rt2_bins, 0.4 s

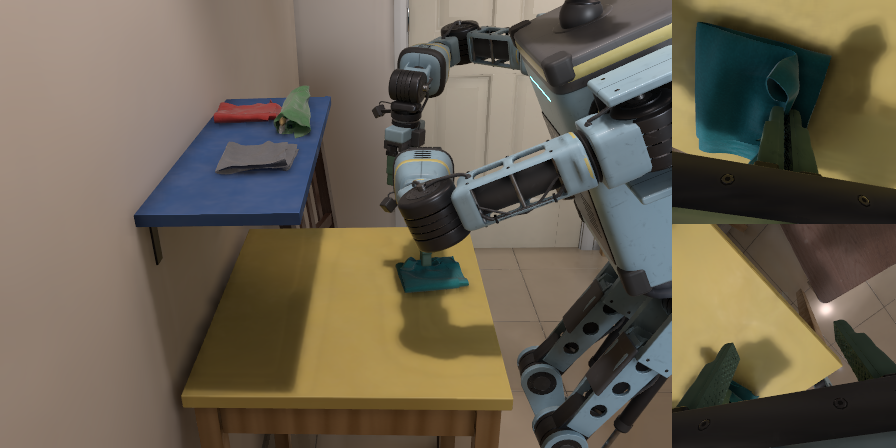R 399 -259 141, 6 0 -100, -50 -87 -3, 92. L 355 -48 27, -1 15 -99, 16 -98 -15, 3. Base. Camera 435 1187 715, 8 -90 -44, -100 -6 -5

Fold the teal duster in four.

0 128 128 128 128 128 128 42 128 125 123 123 128 128 219 128 128 128
